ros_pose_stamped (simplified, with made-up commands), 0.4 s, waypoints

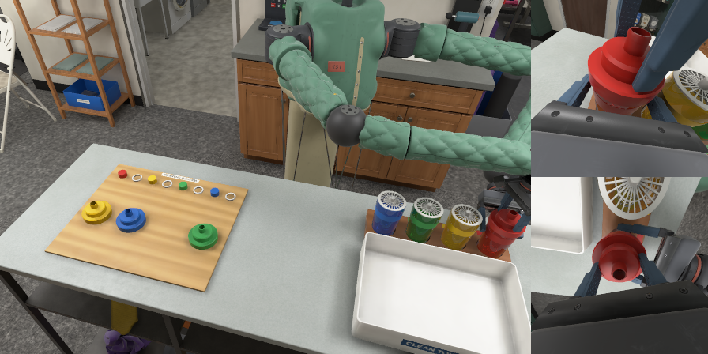R 860 274 178, 1 0 -100, -100 6 -1, 65. L 858 275 117, 85 -39 -34, -42 -91 0, 92. Base. Camera 1441 -554 987, -73 14 -67, 18 98 1
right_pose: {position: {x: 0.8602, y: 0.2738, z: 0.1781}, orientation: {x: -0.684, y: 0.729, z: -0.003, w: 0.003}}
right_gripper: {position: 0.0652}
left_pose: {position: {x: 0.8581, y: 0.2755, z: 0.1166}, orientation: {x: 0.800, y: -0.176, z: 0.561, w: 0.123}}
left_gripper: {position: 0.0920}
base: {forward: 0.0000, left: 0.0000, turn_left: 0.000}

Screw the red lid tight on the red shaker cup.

right_pose: {position: {x: 0.8596, y: 0.2744, z: 0.1682}, orientation: {x: -0.315, y: 0.949, z: -0.001, w: -0.002}}
right_gripper: {position: 0.0552}
left_pose: {position: {x: 0.8583, y: 0.2755, z: 0.1166}, orientation: {x: 0.800, y: -0.176, z: 0.561, w: 0.123}}
